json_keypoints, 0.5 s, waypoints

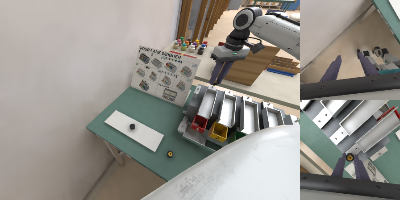R 404 -537 1008, 0 0 -100, 29 96 0, 28. L 320 335 1091, 0 0 -100, 1 -100 0, 61. Base. Head -27 46. Camera 141 -37 1358, 61 -32 -72, -46 -89 0
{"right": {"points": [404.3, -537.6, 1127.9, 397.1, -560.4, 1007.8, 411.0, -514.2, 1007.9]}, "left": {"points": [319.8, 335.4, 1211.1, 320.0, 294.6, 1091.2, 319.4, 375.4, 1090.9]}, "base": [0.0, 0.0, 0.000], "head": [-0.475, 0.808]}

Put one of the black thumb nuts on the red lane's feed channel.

{"right": {"points": [403.4, -536.9, 1122.6, 398.0, -557.4, 1002.6, 409.8, -516.9, 1002.6]}, "left": {"points": [319.8, 335.6, 1211.0, 319.9, 294.7, 1091.1, 319.3, 375.6, 1090.8]}}
